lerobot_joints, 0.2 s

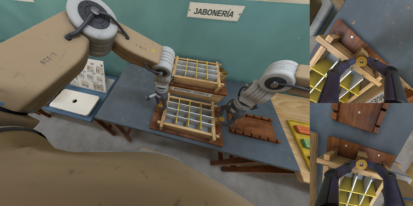R joints 94 33 -113 94 -69 1 -44, 402 -274 85, 0 0 -100, -97 -26 0, 23, tips 0 -20 146, 0 20 146. L joints 101 -7 -128 79 -54 17 43, 400 69 86, 0 0 -100, 70 71 0, 23, tips 0 20 146, 0 -19 146. Torso joints 588. Base. Head 15 57. Camera 86 16 604, 52 14 -84, 26 -97 0
{"right_j1.pos": 93.5, "right_j2.pos": 33.3, "right_j3.pos": -113.0, "right_j4.pos": 94.4, "right_j5.pos": -68.5, "right_j6.pos": 0.7, "right_j7.pos": -44.0, "right_grip.pos": 19, "right_thumb_x.pos": 0.0, "right_thumb_y.pos": -20.1, "right_thumb_z.pos": 145.7, "right_index_x.pos": 0.0, "right_index_y.pos": 20.0, "right_index_z.pos": 146.1, "left_j1.pos": 100.6, "left_j2.pos": -6.6, "left_j3.pos": -127.6, "left_j4.pos": 78.9, "left_j5.pos": -53.5, "left_j6.pos": 16.8, "left_j7.pos": 42.8, "left_grip.pos": 18, "left_thumb_x.pos": 0.0, "left_thumb_y.pos": 20.5, "left_thumb_z.pos": 145.8, "left_index_x.pos": 0.0, "left_index_y.pos": -19.3, "left_index_z.pos": 146.5, "t1.pos": 588.5, "forward.pos": 0.0, "left.pos": 0.0, "turn_left.pos": 0.0, "pan.pos": 15.0, "tilt.pos": 57.0}

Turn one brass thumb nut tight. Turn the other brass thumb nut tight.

{"right_j1.pos": 91.3, "right_j2.pos": 34.1, "right_j3.pos": -109.1, "right_j4.pos": 93.8, "right_j5.pos": -71.3, "right_j6.pos": -0.7, "right_j7.pos": -17.4, "right_grip.pos": 6, "right_thumb_x.pos": 0.0, "right_thumb_y.pos": -11.5, "right_thumb_z.pos": 142.7, "right_index_x.pos": 0.0, "right_index_y.pos": 7.4, "right_index_z.pos": 142.0, "left_j1.pos": 100.4, "left_j2.pos": -6.3, "left_j3.pos": -127.1, "left_j4.pos": 78.9, "left_j5.pos": -53.9, "left_j6.pos": 16.4, "left_j7.pos": 14.9, "left_grip.pos": 7, "left_thumb_x.pos": 0.0, "left_thumb_y.pos": 15.0, "left_thumb_z.pos": 143.8, "left_index_x.pos": 0.0, "left_index_y.pos": -10.7, "left_index_z.pos": 143.5, "t1.pos": 588.6, "forward.pos": 0.0, "left.pos": 0.0, "turn_left.pos": 0.0, "pan.pos": 15.0, "tilt.pos": 57.0}
